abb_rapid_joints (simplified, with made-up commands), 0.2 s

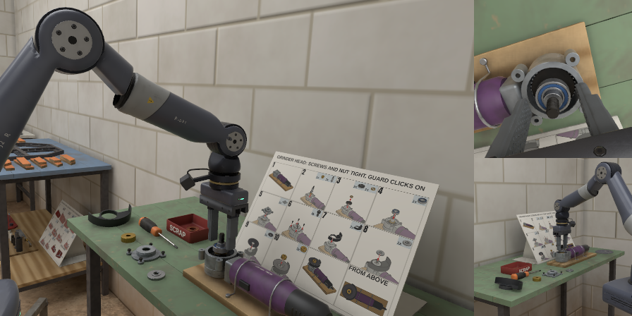R joints -11 42 71 0 66 -12, 572 100 96, 1 0 -100, -40 92 -1, 50. Torso joints 453. Camera 348 -617 411, 32 93 -17, 95 -32 6
MoveAbsJ [-11.1,42.0,71.1,-0.3,66.4,-12.5], v10, fine, tool0;
g_MoveTo 50.2;
Set_torso [453.3];

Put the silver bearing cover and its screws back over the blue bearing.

MoveAbsJ [-11.1,39.9,69.0,-0.3,70.7,-12.5], v200, fine, tool0;
